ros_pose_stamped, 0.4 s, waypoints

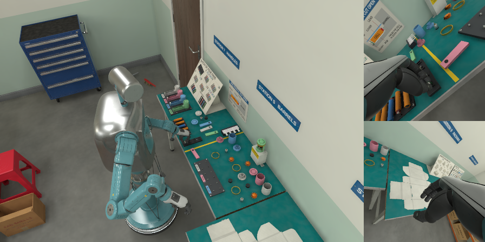R 287 -521 330, 1 0 -100, 91 -42 1, 38, tips 15 20 125, 21 73 125, 4 73 125. L 355 143 37, 0 0 -100, -97 -23 0, 3, tips 15 -38 124, 21 -55 126, 5 -56 125. Base. Camera 324 -1121 1536, 1 70 -71, 99 -9 -7
right_pose: {position: {x: 0.2874, y: -0.5207, z: 0.3300}, orientation: {x: 0.843, y: 0.537, z: 0.004, w: 0.001}}
right_gripper: {position: 0.0381}
right_thumb: {thumb_x: 0.0151, thumb_y: 0.0203, thumb_z: 0.1245}
right_index: {index_x: 0.0213, index_y: 0.0734, index_z: 0.1255}
right_middle: {middle_x: 0.0044, middle_y: 0.0735, middle_z: 0.1249}
left_pose: {position: {x: 0.3552, y: 0.1435, z: 0.0367}, orientation: {x: 0.783, y: -0.622, z: 0.002, w: 0.001}}
left_gripper: {position: 0.0027}
left_thumb: {thumb_x: 0.0154, thumb_y: -0.0376, thumb_z: 0.1241}
left_index: {index_x: 0.0206, index_y: -0.0551, index_z: 0.1256}
left_middle: {middle_x: 0.0045, middle_y: -0.0556, middle_z: 0.1251}
base: {forward: 0.0000, left: 0.0000, turn_left: 0.000}

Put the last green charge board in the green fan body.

right_thumb: {thumb_x: 0.0155, thumb_y: 0.0195, thumb_z: 0.1246}
left_pose: {position: {x: 0.3545, y: 0.1456, z: 0.0517}, orientation: {x: 0.783, y: -0.622, z: 0.002, w: 0.001}}
left_gripper: {position: 0.0000}
left_thumb: {thumb_x: 0.0162, thumb_y: -0.0480, thumb_z: 0.1208}
left_index: {index_x: 0.0201, index_y: -0.0473, index_z: 0.1228}
left_middle: {middle_x: 0.0047, middle_y: -0.0532, middle_z: 0.1239}
base: {forward: 0.0000, left: 0.0001, turn_left: 0.000}
